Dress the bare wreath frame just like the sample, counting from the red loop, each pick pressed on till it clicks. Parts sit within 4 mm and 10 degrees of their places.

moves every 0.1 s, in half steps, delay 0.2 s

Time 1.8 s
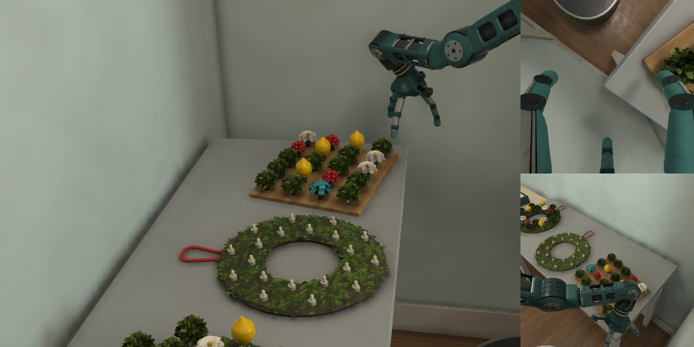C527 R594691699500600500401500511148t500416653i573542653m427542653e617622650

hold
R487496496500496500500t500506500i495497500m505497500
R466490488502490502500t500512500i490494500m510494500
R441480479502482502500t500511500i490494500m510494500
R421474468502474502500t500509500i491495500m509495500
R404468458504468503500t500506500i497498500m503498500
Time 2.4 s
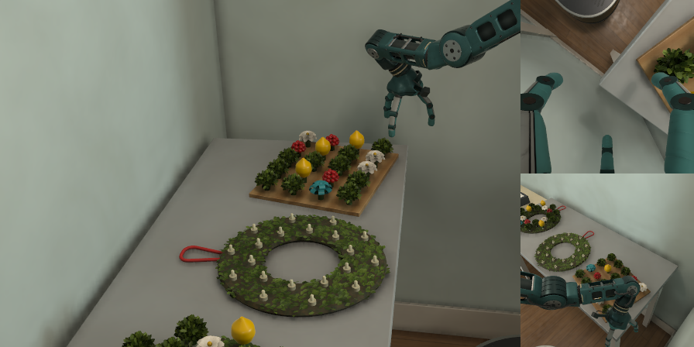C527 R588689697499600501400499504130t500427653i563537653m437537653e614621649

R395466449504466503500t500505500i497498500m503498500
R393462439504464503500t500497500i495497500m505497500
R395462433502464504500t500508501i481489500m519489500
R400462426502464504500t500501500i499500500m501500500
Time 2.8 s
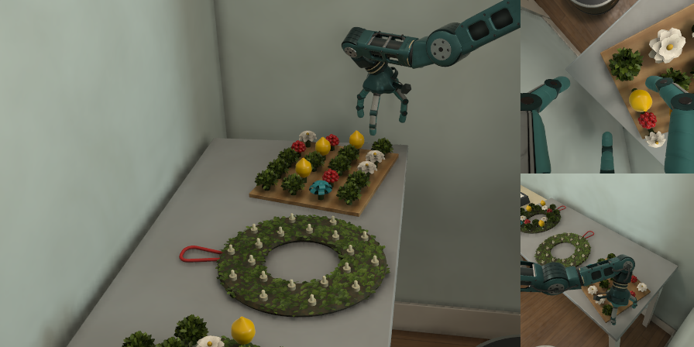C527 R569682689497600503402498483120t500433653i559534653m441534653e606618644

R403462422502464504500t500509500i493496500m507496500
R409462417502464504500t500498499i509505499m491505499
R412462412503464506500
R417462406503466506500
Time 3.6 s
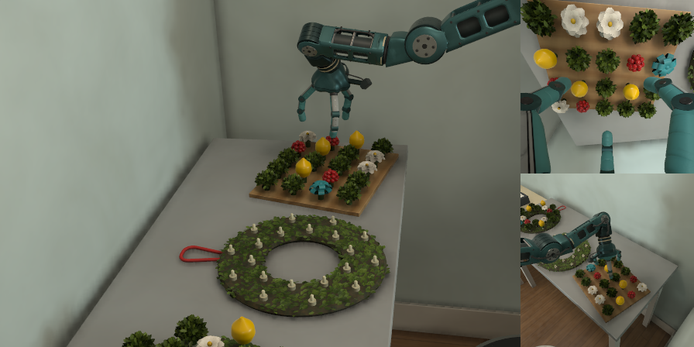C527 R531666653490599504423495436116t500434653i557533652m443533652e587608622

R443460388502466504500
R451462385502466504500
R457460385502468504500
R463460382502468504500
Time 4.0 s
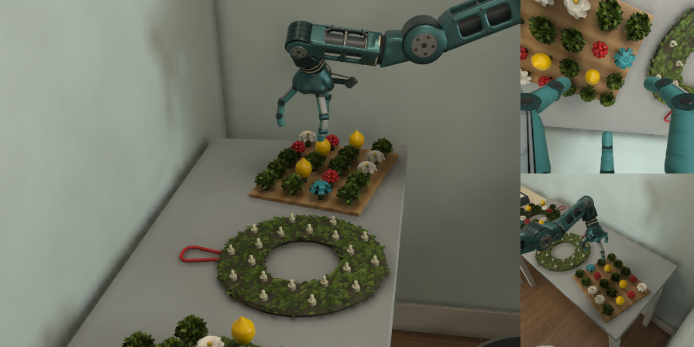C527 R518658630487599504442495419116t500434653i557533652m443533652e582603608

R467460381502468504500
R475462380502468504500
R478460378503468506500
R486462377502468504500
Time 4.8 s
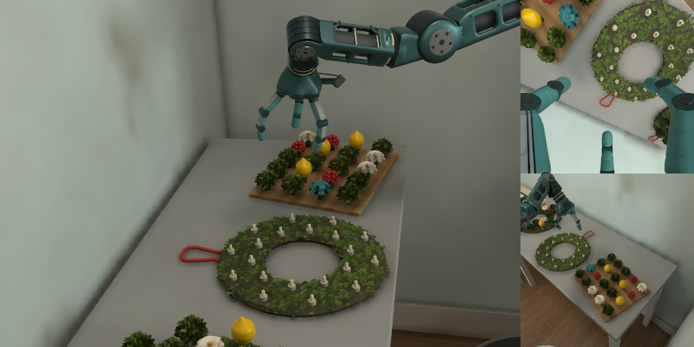C527 R508641576480598500488497401116t500434653i557533652m443533652e580592576

R514460377502470504500
R521460378502470504500
R525460380501470504500
R527464394501472504500
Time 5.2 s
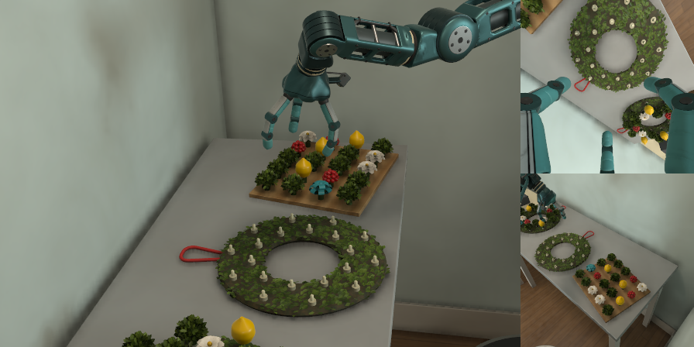C527 R510633553478598497507499400116t500434653i557533652m443533652e583589566

R527470412501478504500
R524476432501482504500
R518482449500486502500
R512490468500492500500
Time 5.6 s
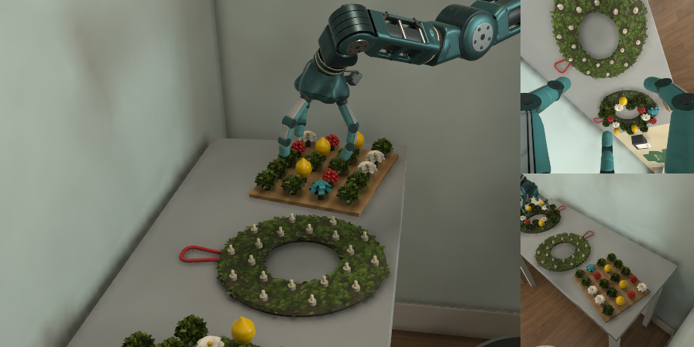C527 R516626532476597494526501403116t500434653i557533652m443533652e588585554

R504494485500496500500
R500498498
hold
hold
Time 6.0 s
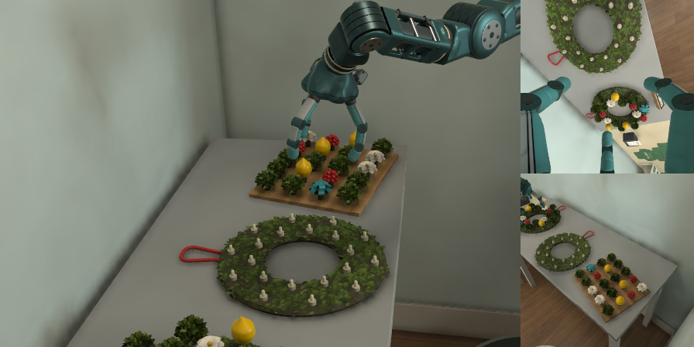C527 R518624526476597493531501405116t500434653i557533652m443533652e590583550

R498508512
R494520529500500498500
R491534552501502496500
R487544570501502496500
R491554584501502496500
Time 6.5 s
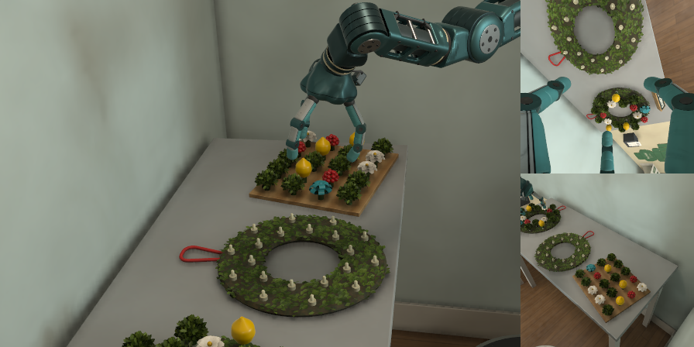C527 R517626529476597493531501405117t500434653i557533652m443533652e590586551

R496556591501502496500
R502556596501502496500
R508554596501502496500
R516554597501502496500
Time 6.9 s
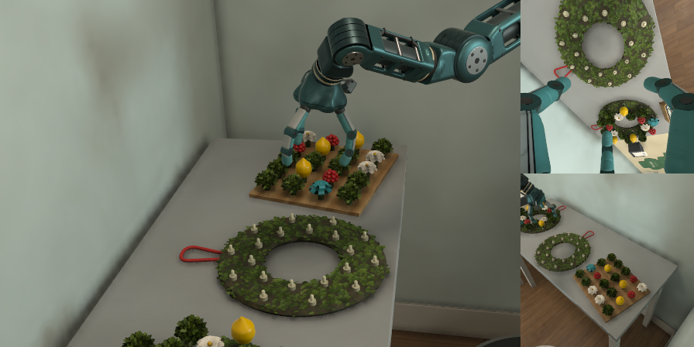C527 R515636545479598494530501405117t500434653i557533652m443533652e589599561

R522552596501500496500
R530550595501500494500
R536546594501502494500
R542544593503502496500
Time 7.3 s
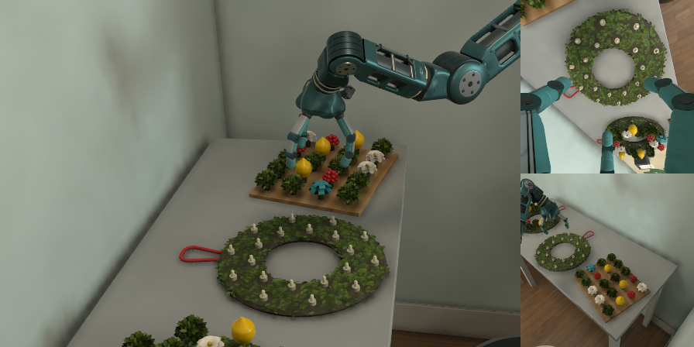C527 R518648566482598495529501404117t500434653i557533652m443533652e592614573

R548542591503502496500
R554540588
R559536585501502496500
R565534582503500496500
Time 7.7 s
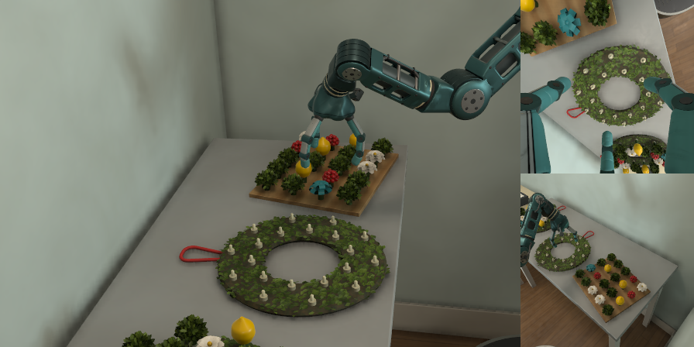C527 R527657585486599497528501404117t500434653i557533652m443533652e599627584

R571530580503500496500
R576528575503502496500
R582524570503502496500
R585522568503500494500
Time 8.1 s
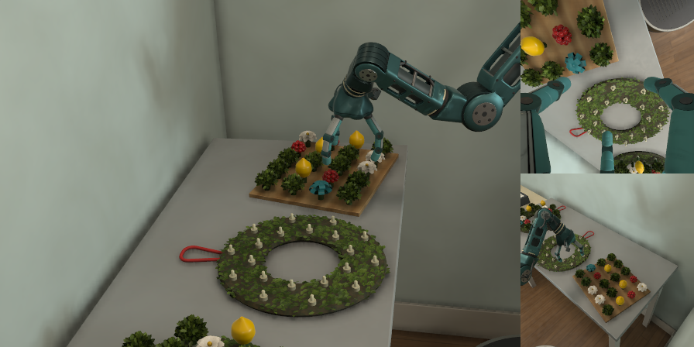C527 R541664603488599498528501404117t500434653i557533652m443533652e610638593

R589518563503500494500
R592514557503502496500
R595510552505502495500
R596508544
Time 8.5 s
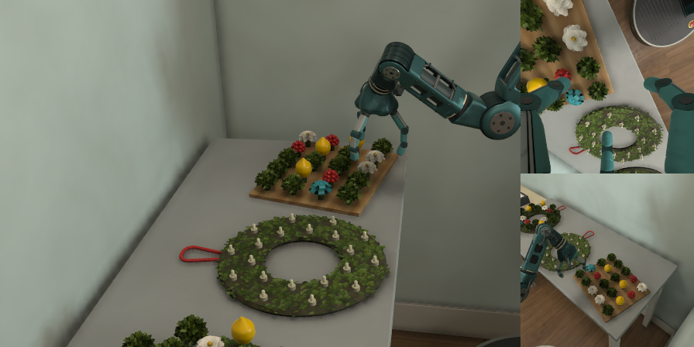C527 R559669617492600500527502404117t500434653i557533652m443533652e624647599

R592504539503500496500
R580502530503500496500
R565500522503502496500
R542500513
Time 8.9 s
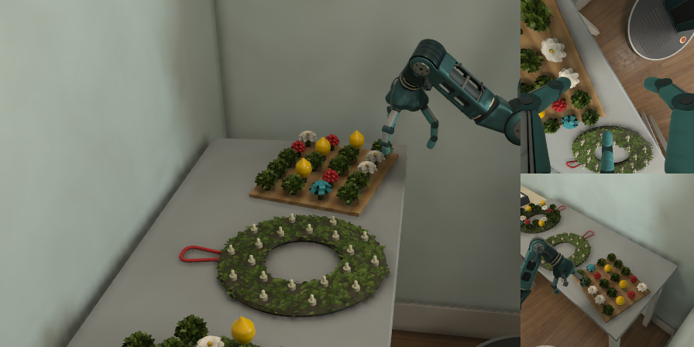C527 R579670627494600502526504404117t500434653i557533652m443533652e640652601

hold
hold
hold
hold
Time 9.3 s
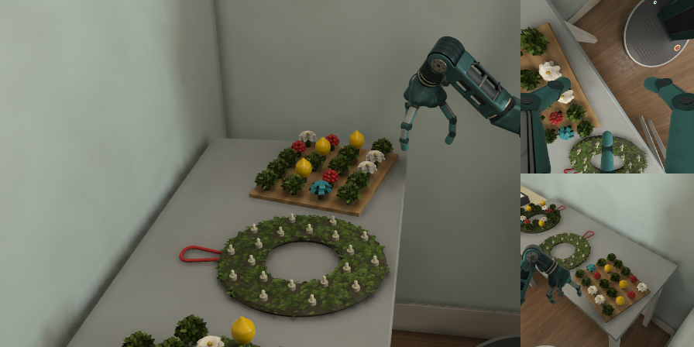C527 R588670630495600504526505403117t500434653i557533652m443533652e647653600

B504500500
B514500500
B527500500
B540500500
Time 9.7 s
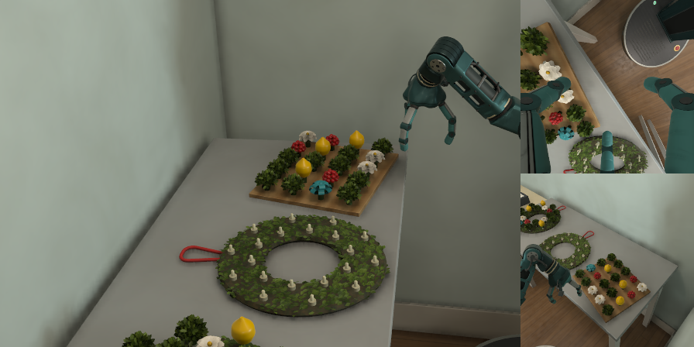C527 R588670630496600504526505403117t500434653i557533652m443533652e646653600

B551500500
B559500500
B563500500
B564500500
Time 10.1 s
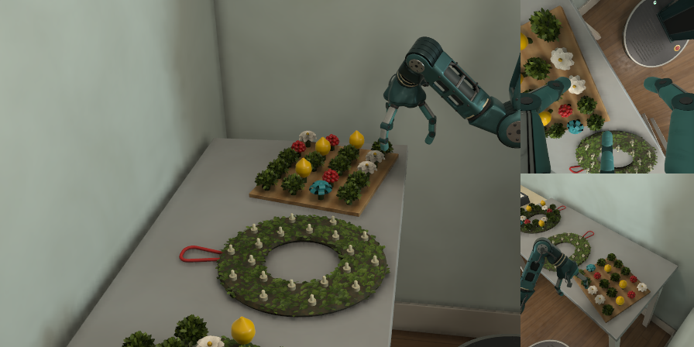C527 R570670632495600504526505403117t500434653i557533652m443533652e625653603

B562500500
R502498500 B557500500
B549500500
B538500500
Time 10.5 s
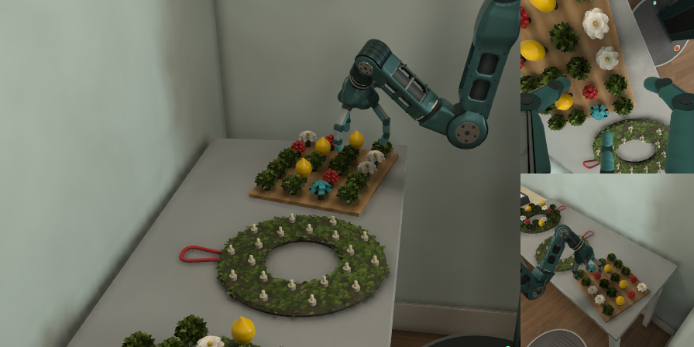C527 R546670634496600504526505403117t500434653i557533652m443533652e605653605

B525500500
B511500500
hold
hold
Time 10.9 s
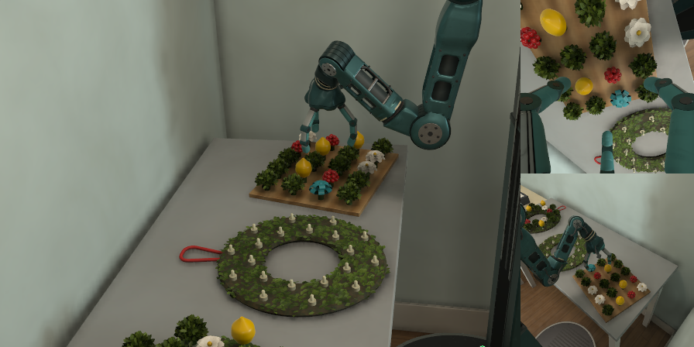C527 R528671636496600504526505403117t500434653i557533652m443533652e588653607

hold
hold
hold
hold
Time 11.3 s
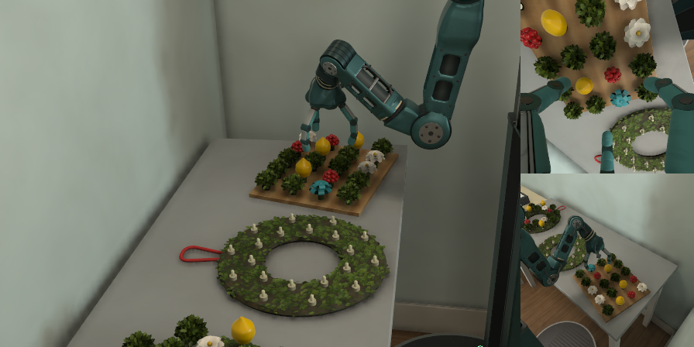C527 R530670636495600504526505403117t500434653i557533652m443533652e588653607

hold
hold
R498504518500506500500t500506500i495497500m505497500
R491512539500514500500t500511500i490494500m510494500
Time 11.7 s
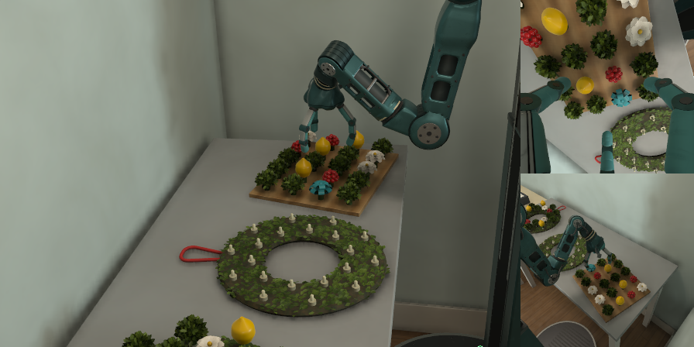C527 R529670636496600504526505403117t500434653i557533652m443533652e587653607

R488518562500522498500t500511500i489494500m511494500
R490520576498526498500t500507500i489494500m511494500
R497520587498530498500t500504500i489494500m511494500
R504522594500532498500t500504500i489494500m511494500
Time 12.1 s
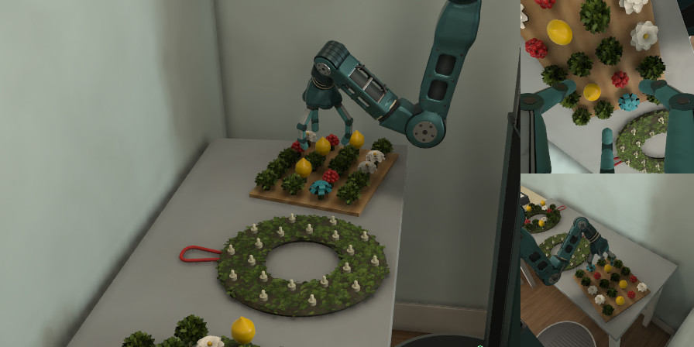C527 R528672643497600504517505402097t500443653i549528652m451528652e585653609

R511522597500532498500t500505500i490494500m510494500
R517522599500532500500t500508500i490494500m510494500
R523520598498532500500t500512500i495497500m505497500
R530520595498530498500t500512500i496498500m504498500
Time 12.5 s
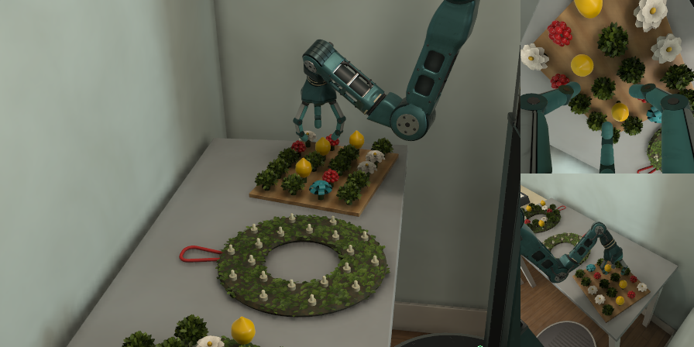C527 R528677663499600503495503400075t500449653i537521652m463521652e579651616

R533518586498528498500t500512500i497498500m504498500
R536516574500526500500t500506498i490494497m510494497
R532512558500520500500t500502500i499499500m501499500
R526508543500514500500t500505499i495497499m505497499
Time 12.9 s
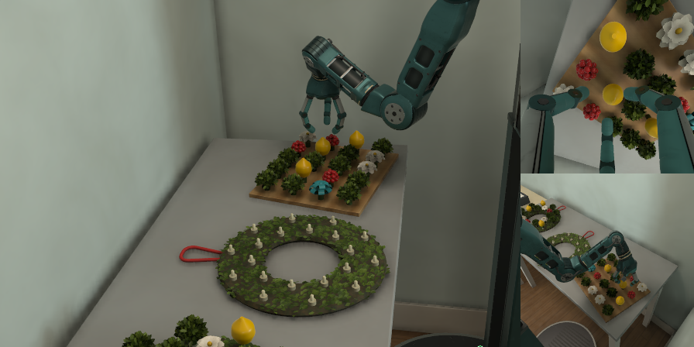C527 R534681682500600500473500404055t500463653i531518652m470518652e576648625

R515504524500508500500t500514496i488493495m512493495
Rt500501500i499500500m501500500
Ri506503502m494503502
hold
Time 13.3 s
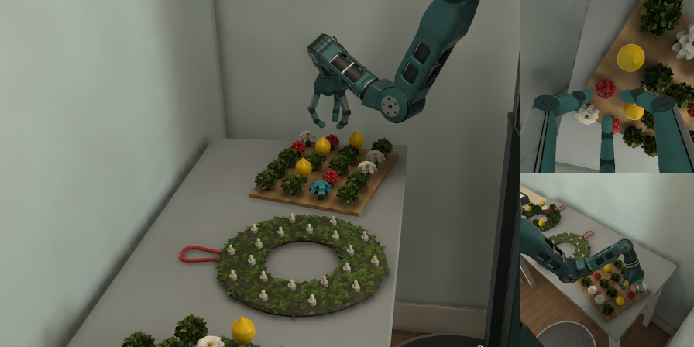C527 R540683692500600499462499407038t500471651i523513650m478513650e576646630

R500504498t500497501
R498518500
R498536502
R498548500
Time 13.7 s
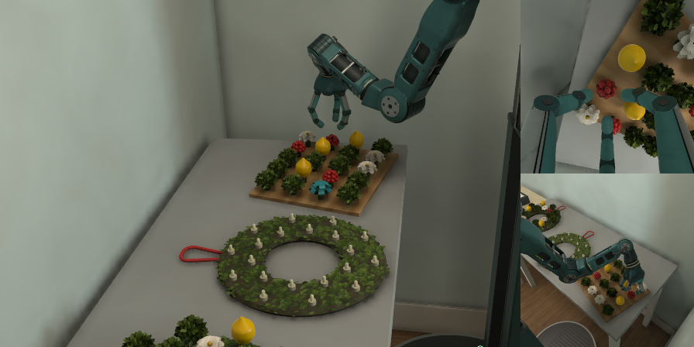C527 R539684692500600500462500407048t500468652i528516652m472516652e576647630

R498552500
R498544500
R500530500
R500514500
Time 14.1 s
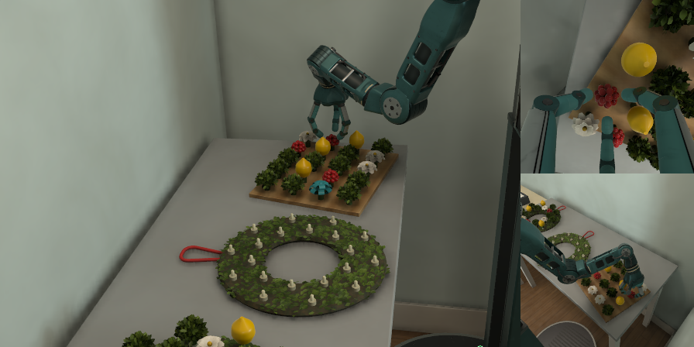C527 R539692692500600500462500407049t500467652i528516652m472516652e577647629

hold
R500500500
hold
Rt500503500i498499500m502499500
Rt500505500i496498500m504498500
hold
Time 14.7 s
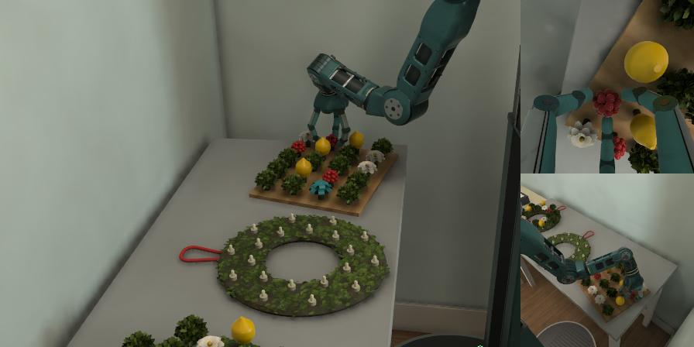C527 R539696692500600500462500407049t500467652i528516652m472516652e577647629

Rt500505500i496498500m504498500
Rt500501500i499500500m501499500
Rt500510496i487493495m513493495
Rt500519491i476486487m524486487
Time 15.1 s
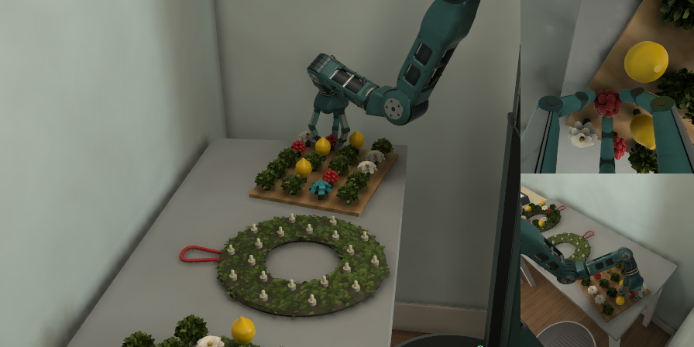C527 R539696692500600500462500407042t500472653i525515653m475515653e577647629

Rt500525488i469482481m531482481
R500498500t500524488
R500486500
R500472500
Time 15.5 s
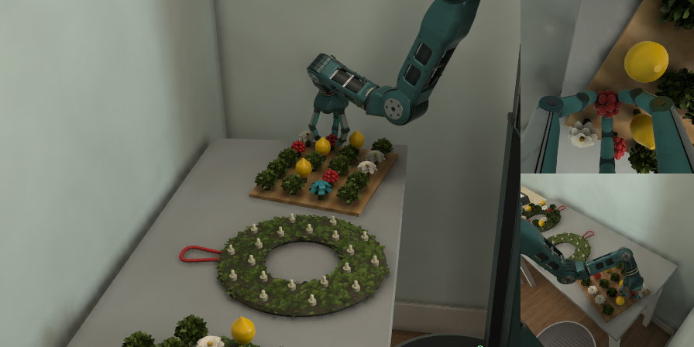C527 R539696692500600500462500407037t500474652i523513651m477513652e577647629

R500456500
R497444494500498500500
R491434475500492500500
R480432452500486500500
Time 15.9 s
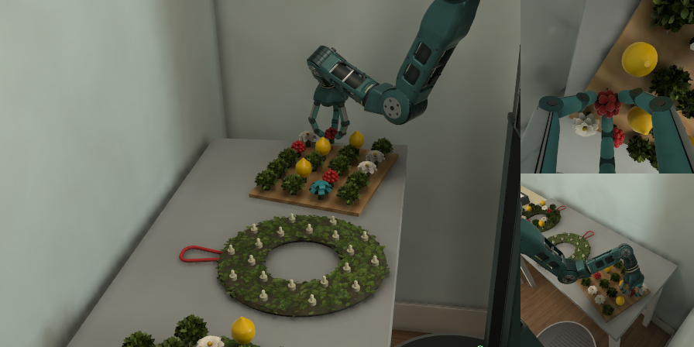C527 R539690692500600500462500407037t500474651i523513651m477513652e577647629

R468448425500478498500
R462470406500472498500
R458488396498468500500
R456496397498468500500
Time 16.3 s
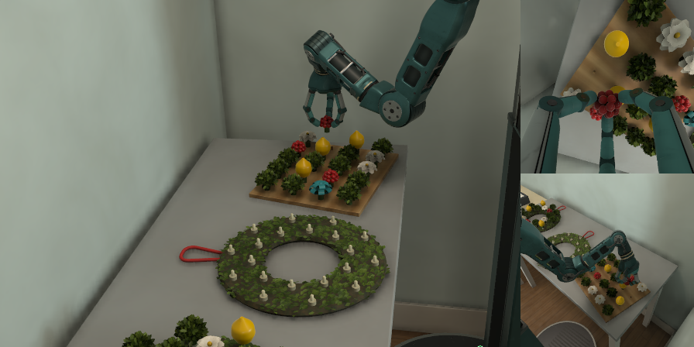C527 R533677678500600501476501403037t500474651i523513651m477513652e575648624

R456500397498468500500
R456502397498468500500
R456500397498468500500
R456500397500468500500
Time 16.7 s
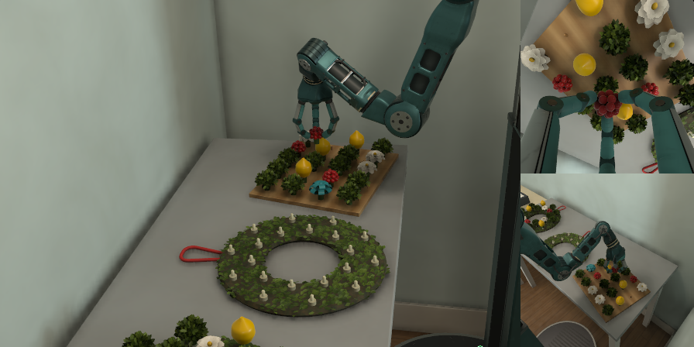C527 R524677656500600500500500400037t500474651i523513651m477513652e577650615

R454500395500468500500
R456500397498468500500
R457500399498468500500
R456500397498468500500
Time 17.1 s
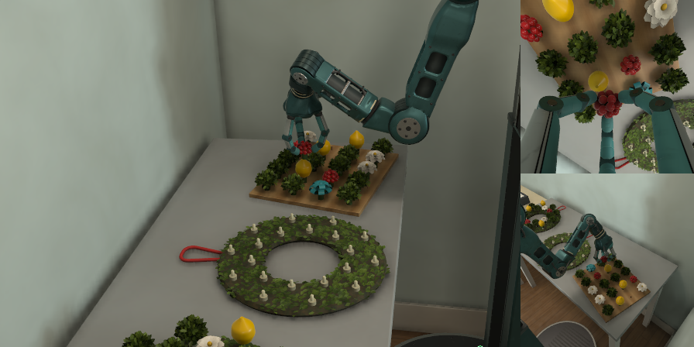C527 R516677637500600501520501402037t500474651i523513651m477513652e576651609

R454500397498468500500
R454500397498468502500
R456500397498468502500
R456498397498468500500
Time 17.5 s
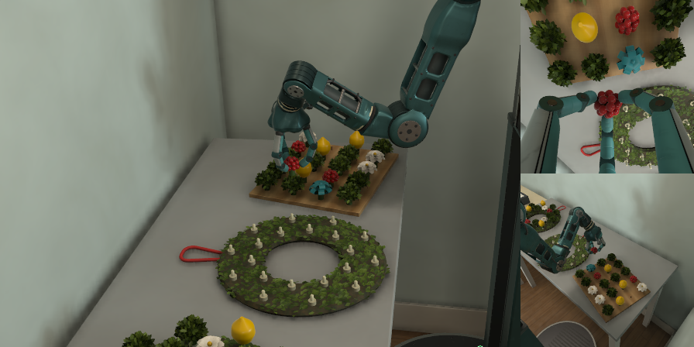C527 R506677615500600501542500409037t500474651i523513651m477513652e573650603

R456498397498468500500
R456500397498468500500
R459500400498470500500
R459498404500472500500
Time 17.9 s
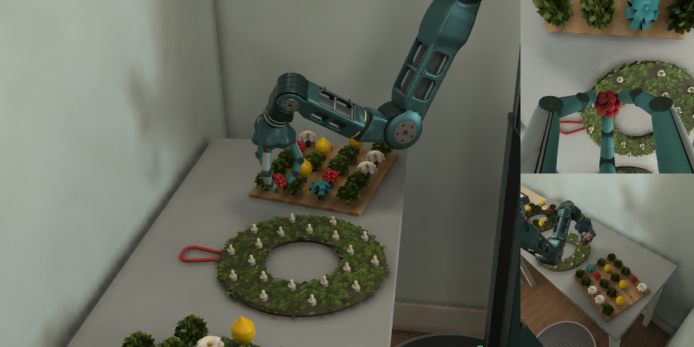C527 R497677594500600500562500422037t500474651i523513651m477513652e567647596

R465498418500474502500
R471500433498480502500
R479500450498484500500
R485500466498488500500
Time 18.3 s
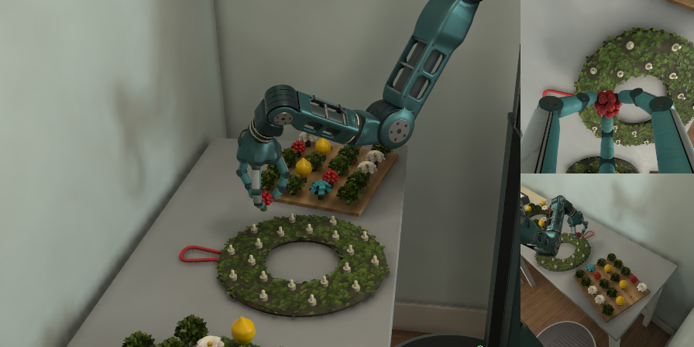C527 R489677575500600501577500436037t500474651i523513651m477513652e560643588

R491500481
hold
R500498500
hold
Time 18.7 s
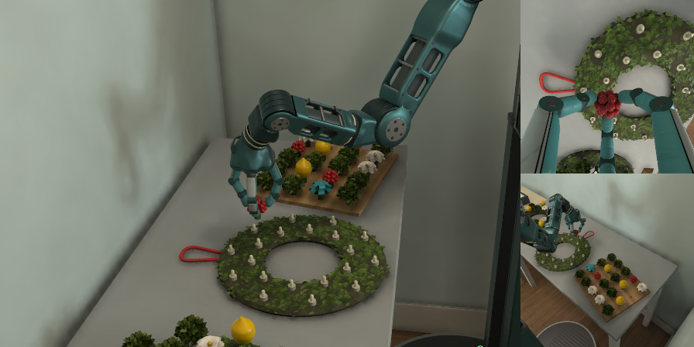C527 R487677568500600500581500441037t500474651i523513651m477513652e558640584

R500500502
R500504502
R498510502
R499518504
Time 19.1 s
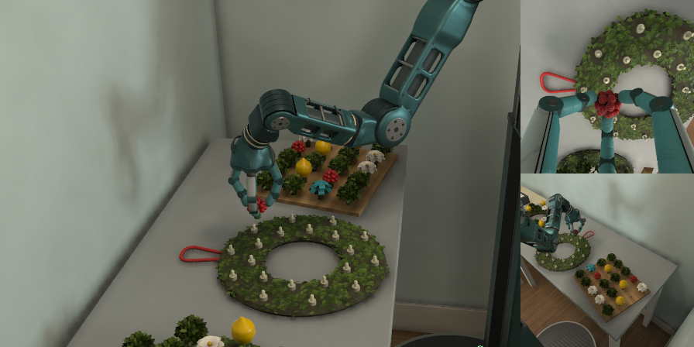C527 R487677569500600500581500441037t500474651i523513651m477513652e558640584

R499528504
R498540502
R500548500
R500544500
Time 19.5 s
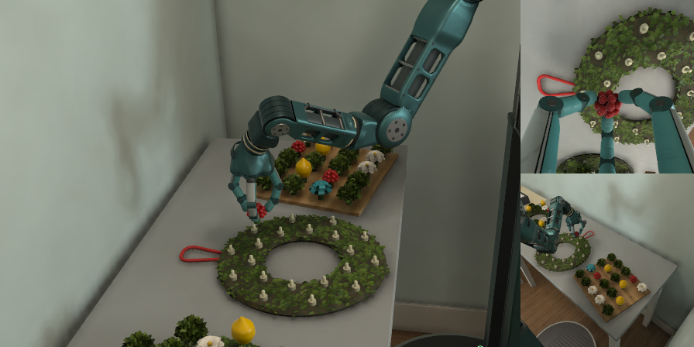C527 R486682569500600500581500441037t500474651i523513651m477513652e559641585

R500536500
R500528500
R500520500
R500510500
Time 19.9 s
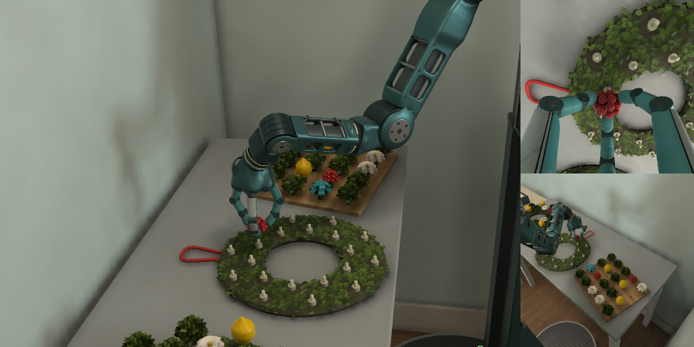C527 R486690569500600500581500441037t500474651i523513651m477513652e560642586

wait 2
R500500500
R500502500
R500510500
R500516500
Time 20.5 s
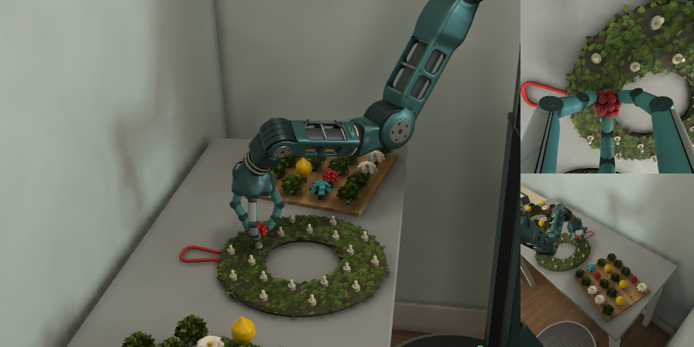C527 R486692569500600500581500441037t500474651i523513651m477513652e560642586

R500518500
R500516500
R500516502
hold
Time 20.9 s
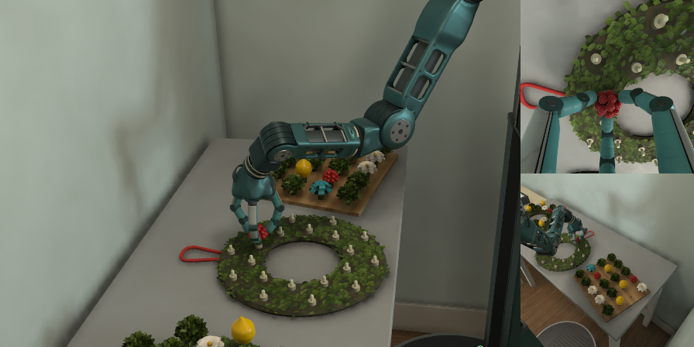C527 R486694569500600500581500441037t500474651i523513651m477513651e560642586

R500510500
R500502500
R500498500
R500494500
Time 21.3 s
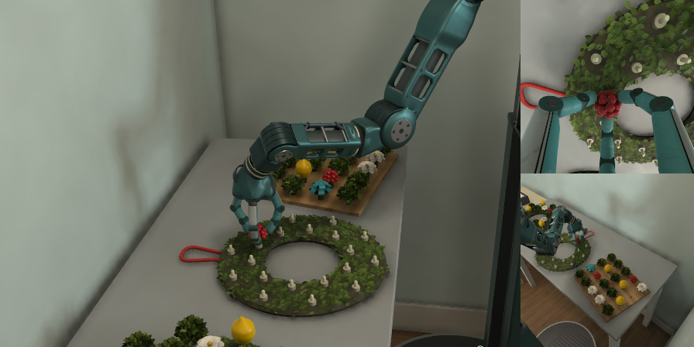C527 R486694569499600500581500441037t500474651i523513651m477513651e560642586

hold
R500494502
hold
R500494500
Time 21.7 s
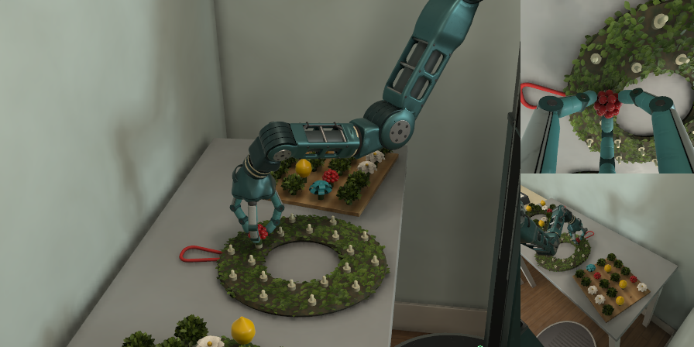C527 R486694569500600500581500441037t500474651i523513651m477513651e560642586

Rt500517493i477487488m523487488
R500496500t500506498i492495497m508495497
R500498500t500499500i501500500m499500500
hold
Rt500499500i501501500m499501500
R500484502t500498500i501501500m499501500
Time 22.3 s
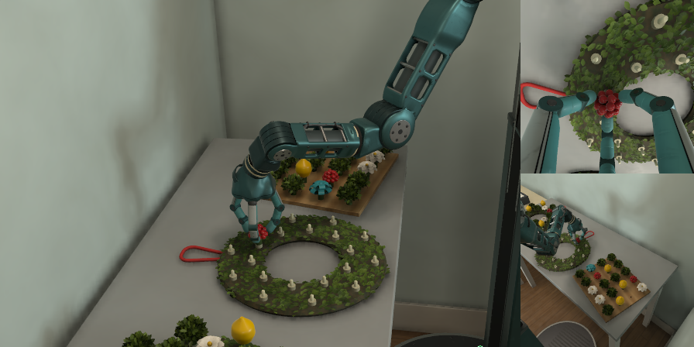C527 R486694569500600500581500441040t500473652i525514652m476514652e560642586

R502466504t500494500i504502500m495503500
R507452519500504500500t500493500i505503500m494503500
R513450541500506500500
R521460570500510500500m498501500
